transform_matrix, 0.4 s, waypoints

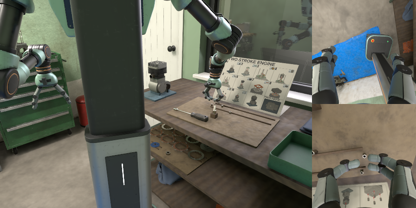R 326 -617 44, 0 1 -100, 90 44 1, 16, tips 0 -18 129, 12 16 130, -12 15 130. L 276 257 166, -1 0 -100, 0 -100 0, 126, tips 0 75 145, 12 -74 147, -12 -74 147. Base. Camera -727 12 540, 89 -23 -40, -26 -97 -2
right matrix: -0.437 0.900 0.002 0.326 0.899 0.437 0.008 -0.617 0.007 0.006 -1.000 0.044; gripper: 0.016; thumb: 0.000 -0.018 0.129; index: 0.012 0.016 0.130; middle: -0.012 0.015 0.130
left matrix: 1.000 0.001 -0.006 0.276 0.001 -1.000 -0.005 0.257 -0.006 0.005 -1.000 0.166; gripper: 0.126; thumb: 0.000 0.075 0.145; index: 0.012 -0.074 0.147; middle: -0.012 -0.074 0.147
base: 0.000 0.000 0.000

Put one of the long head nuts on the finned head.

right matrix: -0.438 0.899 0.003 0.328 0.899 0.438 0.007 -0.618 0.005 0.006 -1.000 0.042; middle: -0.012 0.016 0.130
left matrix: 1.000 0.001 -0.006 0.276 0.001 -1.000 -0.006 0.257 -0.006 0.006 -1.000 0.166
